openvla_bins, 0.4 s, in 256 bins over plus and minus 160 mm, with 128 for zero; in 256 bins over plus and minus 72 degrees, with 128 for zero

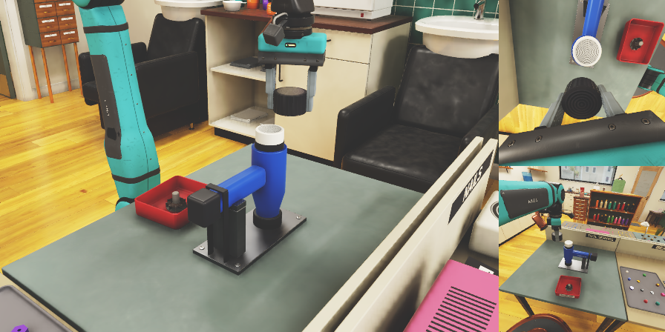R 73 -114 844, 0 90 43, -98 -9 20, 58. Camera 477, 1 -91 -42

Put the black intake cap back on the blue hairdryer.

104 137 92 128 78 105 111
